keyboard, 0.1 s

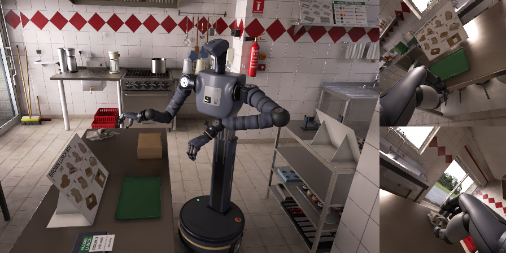R -423 679 1639, -55 82 16, -79 -57 23, 31, tips 15 24 124, 21 70 126, 4 70 125, -12 71 122, -28 73 109. L 37 696 1269, -16 98 -7, 91 18 37, 0, tips 15 -43 124, 22 -53 126, 4 -51 125, -13 -51 122, -28 -53 110. Base. Camera 1740, 1 38 93, 100 -3 0

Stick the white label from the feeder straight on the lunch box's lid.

R> s1 B 0 0 3.7
